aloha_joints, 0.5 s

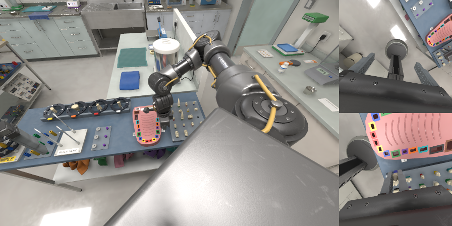R joints 86 49 -114 123 -68 -17 -71, 391 -318 106, 0 0 -100, 79 -62 0, 15. L joints 138 20 -100 126 -67 40 -160, 371 113 463, 0 0 -100, 0 -100 0, 110. Torso joints 911. Base. Head -47 52. Camera 103 -55 717, 43 -45 -78, -73 -69 0
[2.407, 0.342, -1.749, 2.191, -1.163, 0.697, -2.786, 1.00, 1.500, 0.856, -1.995, 2.144, -1.186, -0.291, -1.233, 0.13, 0.911, 0.000, 0.000, 0.000, -0.813, 0.901]

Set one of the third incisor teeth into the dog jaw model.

[2.407, 0.339, -1.748, 2.190, -1.163, 0.698, -2.784, 1.00, 1.439, 0.691, -1.968, 2.060, -1.181, -0.311, -1.147, 0.00, 0.911, 0.000, 0.000, 0.000, -0.813, 0.901]
